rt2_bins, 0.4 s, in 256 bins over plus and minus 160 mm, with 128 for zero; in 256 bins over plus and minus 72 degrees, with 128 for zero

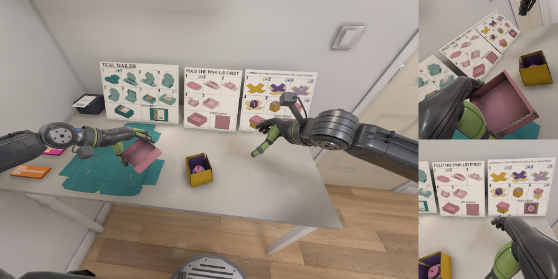R 467 -106 1004, 5 60 -80, 96 -24 -11, 96, tips 15 -24 116, 21 118 117, 4 118 118, -12 119 114, -28 114 95. L 438 302 930, 9 -24 -97, -80 55 -22, 96, tips 15 12 123, 21 -109 123, 4 -103 126, -12 -103 121, -28 -101 104. Base. Head 6 46. Camera 102 9 1372, 69 7 -72, 10 -99 0

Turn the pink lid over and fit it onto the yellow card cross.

0 123 136 153 150 161 110 0 128 128 128 128 128 128 128 128 128 128 128 128 128 128 128 140 69 164 99 110 110 21 128 128 128 128 128 128 128 128 128 128 128 128 128 128 128 128 128 128 128 128
